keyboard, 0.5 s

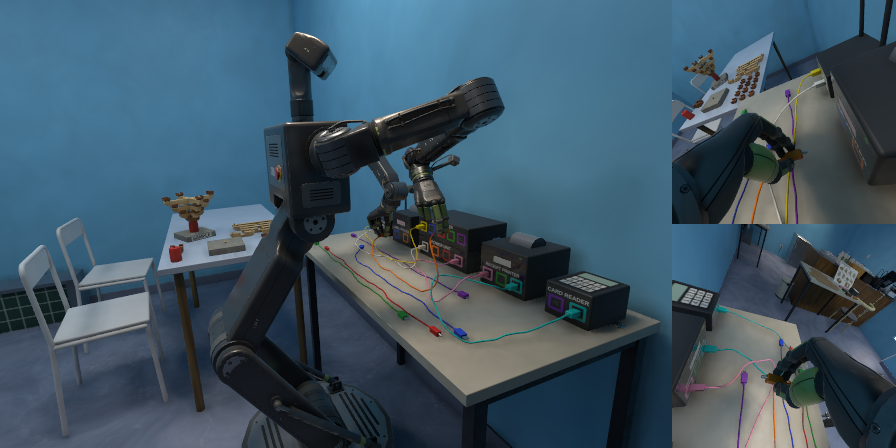R 276 257 949, 17 98 -7, -8 -5 -100, 6, tips 14 36 124, 25 56 126, 7 58 125, -10 43 56, -22 42 51. L 165 374 1343, 10 98 16, 63 6 -77, 6, tips 14 -36 124, 25 -56 126, 6 -57 125, -10 -43 56, -22 -42 51. Base. Camera 444, -1 24 97, 100 5 0

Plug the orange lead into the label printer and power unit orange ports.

R> a4 w34 k1 q12 x6 L> d33 f27 w11 e4 x6 thumb 0 5 3 index 0 -1 0 middle 0 -1 1
